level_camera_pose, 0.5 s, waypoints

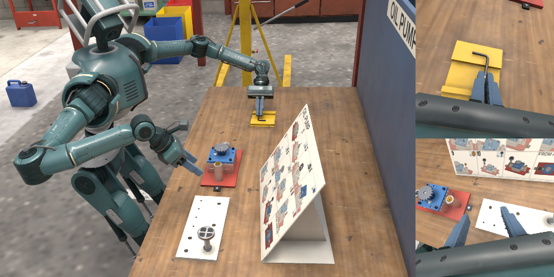R -92 715 1055, 62 77 17, 27 0 -96, 59. L 158 861 1639, -14 71 -69, -98 0 21, 4. Base. Camera 1743, -4 51 86, 100 8 0
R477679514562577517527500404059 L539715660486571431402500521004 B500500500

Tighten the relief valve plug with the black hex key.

R481678530550585519502521402048 L531701648486570430401486505000
